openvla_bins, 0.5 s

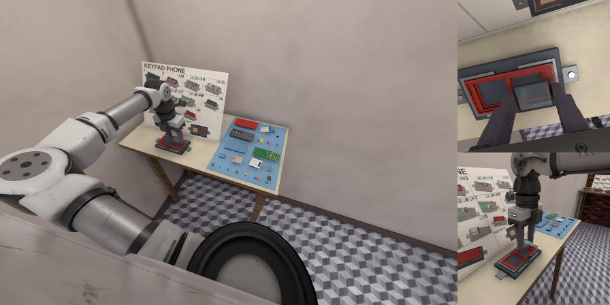R -235 -63 676, 0 64 77, 94 26 -21, 44. Camera 530, 0 -64 -77

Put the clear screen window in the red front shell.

124 133 135 128 128 128 98
